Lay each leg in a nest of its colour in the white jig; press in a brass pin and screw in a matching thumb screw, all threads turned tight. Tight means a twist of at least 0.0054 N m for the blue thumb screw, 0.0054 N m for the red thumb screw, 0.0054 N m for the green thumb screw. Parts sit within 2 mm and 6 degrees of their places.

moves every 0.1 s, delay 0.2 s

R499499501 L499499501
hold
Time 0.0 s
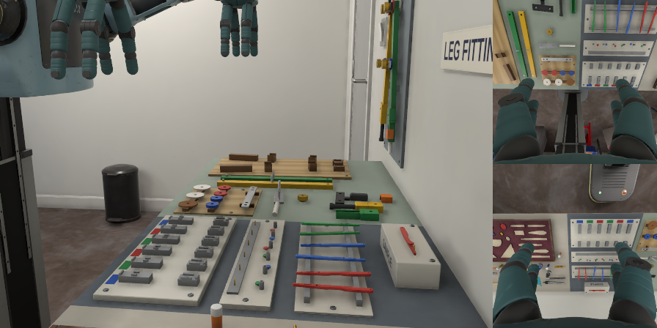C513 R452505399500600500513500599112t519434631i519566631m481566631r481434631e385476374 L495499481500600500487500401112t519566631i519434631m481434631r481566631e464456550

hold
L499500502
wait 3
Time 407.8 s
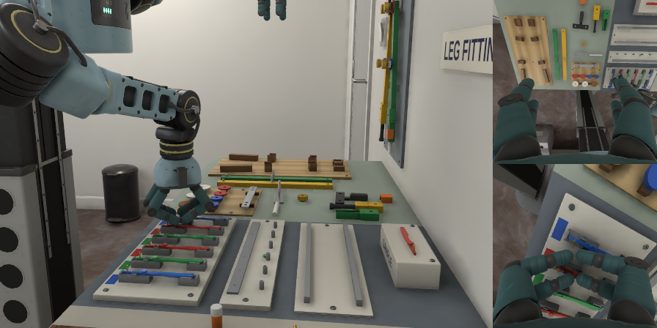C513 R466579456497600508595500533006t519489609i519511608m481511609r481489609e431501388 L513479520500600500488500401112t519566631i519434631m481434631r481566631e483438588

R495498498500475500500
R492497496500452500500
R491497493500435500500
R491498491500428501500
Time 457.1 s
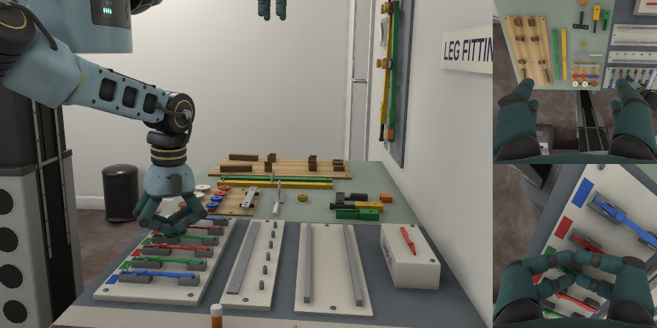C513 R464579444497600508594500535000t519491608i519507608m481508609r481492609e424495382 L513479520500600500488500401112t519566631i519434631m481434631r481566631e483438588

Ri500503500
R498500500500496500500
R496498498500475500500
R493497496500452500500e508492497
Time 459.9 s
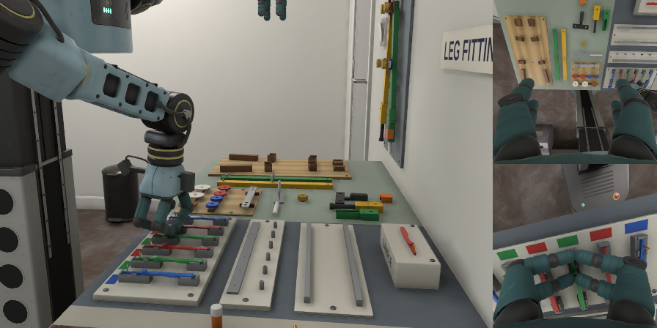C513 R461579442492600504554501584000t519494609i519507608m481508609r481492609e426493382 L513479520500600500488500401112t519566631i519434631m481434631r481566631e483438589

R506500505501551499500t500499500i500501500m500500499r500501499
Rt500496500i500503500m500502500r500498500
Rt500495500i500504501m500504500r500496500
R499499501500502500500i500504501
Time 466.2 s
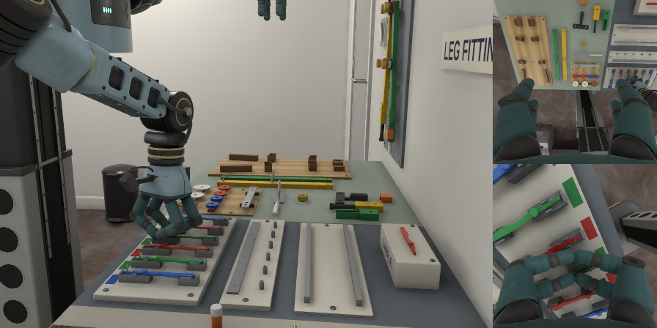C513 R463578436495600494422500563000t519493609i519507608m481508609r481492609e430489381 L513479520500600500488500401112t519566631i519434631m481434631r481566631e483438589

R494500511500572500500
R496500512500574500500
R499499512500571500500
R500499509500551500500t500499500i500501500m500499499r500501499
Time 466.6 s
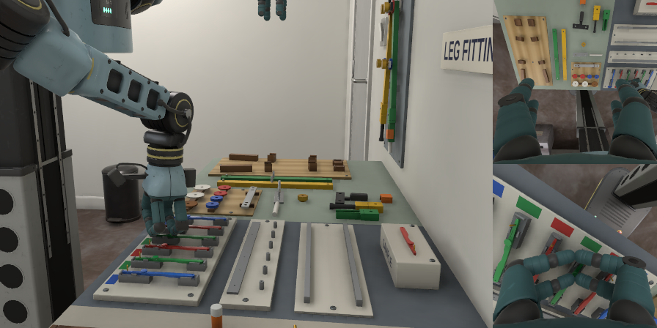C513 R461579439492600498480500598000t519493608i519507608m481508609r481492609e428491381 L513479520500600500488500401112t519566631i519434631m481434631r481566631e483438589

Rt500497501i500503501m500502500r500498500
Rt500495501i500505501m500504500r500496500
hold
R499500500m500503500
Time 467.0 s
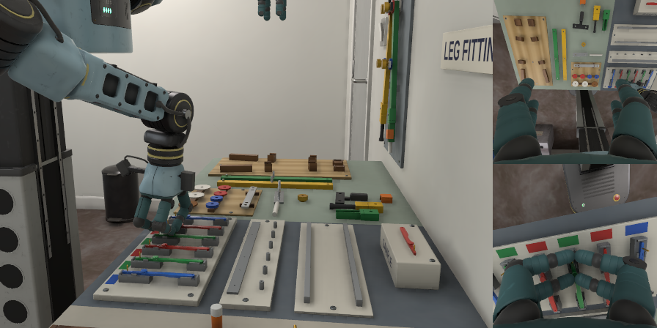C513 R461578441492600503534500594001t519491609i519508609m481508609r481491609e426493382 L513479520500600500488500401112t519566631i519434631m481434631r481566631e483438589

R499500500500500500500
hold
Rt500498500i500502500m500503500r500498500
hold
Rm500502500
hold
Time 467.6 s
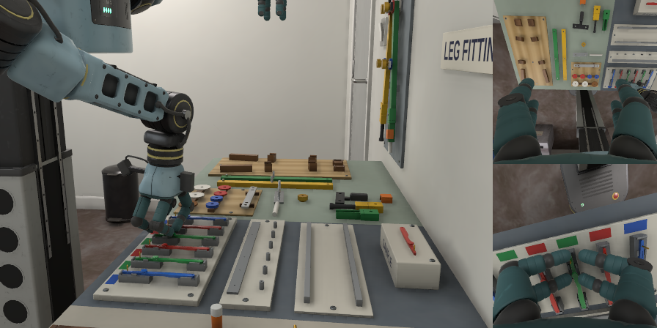C513 R461579441492600503535500594009t519487609i519513609m481513609r481487609e426493382 L513479520500600500488500401112t519566631i519434631m481434631r481566631e483438589

R499499501
R499497501
R499496500
hold
hold
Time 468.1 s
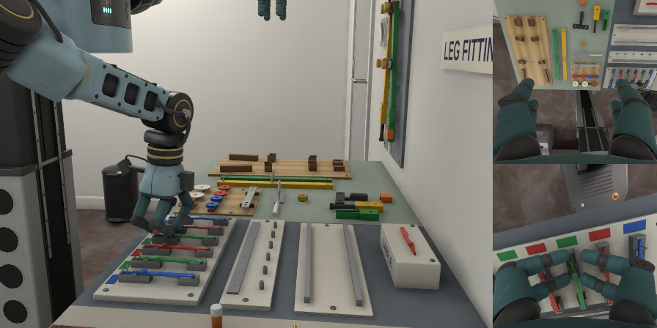C513 R461578441492600503535500594011t519486609i519514609m481514609r481486609e426492382 L513479520500600500488500401112t519566631i519434631m481434631r481566631e483438589

hold
R501487498500499500500
R504473494500498499500t500494500i500506500m500506500r500494500
R508458488499491496500t500486503i500515503m500514503r500485503
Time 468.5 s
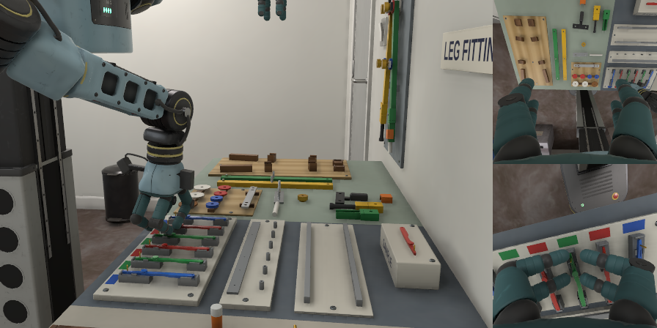C513 R461577441492600503534500594011t519486609i519514609m481514609r481486609e426492381 L513479520500600500488500401112t519566631i519434631m481434631r481566631e483438589

R511450483498485494500t500485505i500516505m500515505r500484505
R511452481498483494500
R509459484498485495500
R506473490m500503501
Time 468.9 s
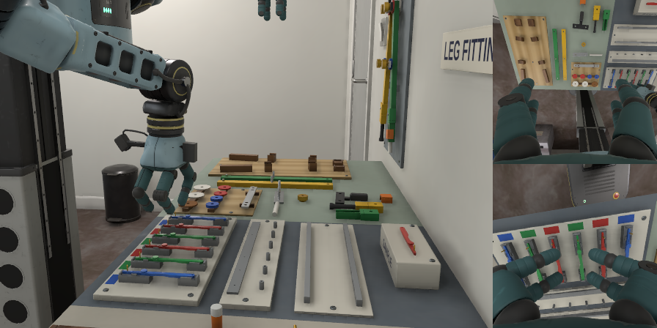C513 R465562436497600501522500598040t519471614i519528613m481527613r481472613e423483377 L513479520500600500488500401112t519566631i519434631m481434631r481566631e483438589

R503486495499495498500
hold
R499499500
R499500501500500500500
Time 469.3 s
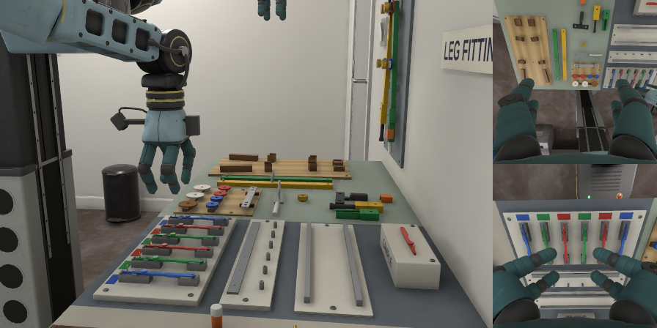C513 R466555433500600500513500599044t519470614i519530614m481530614r481470614e421479375 L513479519500600500488500401112t519566631i519434631m481434631r481566631e483438589

hold
hold
hold
hold
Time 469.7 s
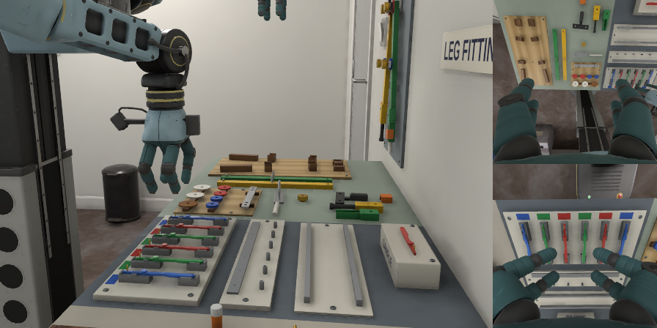C513 R466555433500600500513500599044t519470614i519530614m481530614r481470614e421479375 L513479519500600500488500401112t519566631i519434631m481434631r481566631e483438589

hold
hold
hold
hold
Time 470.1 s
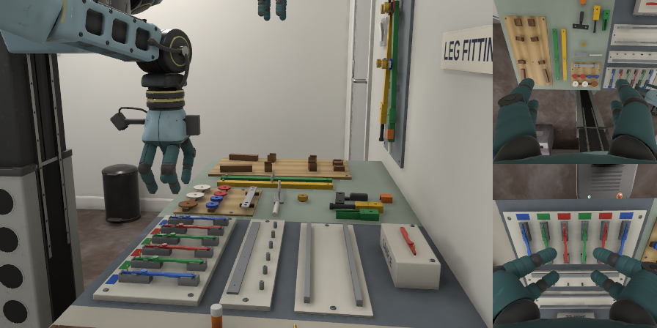C513 R466555433500600500513500599044t519470614i519530614m481530614r481470614e421479375 L513479519500600500488500401112t519566631i519434631m481434631r481566631e483438589

done
